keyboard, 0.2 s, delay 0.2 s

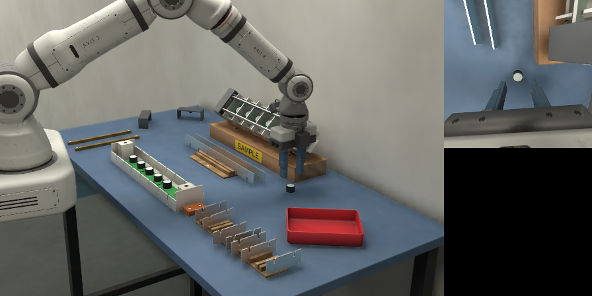R 178 613 1437, 0 100 0, 84 -1 54, 41. Base. Camera 670, 0 36 93, 100 0 0

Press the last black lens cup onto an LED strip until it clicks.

> f17 w1
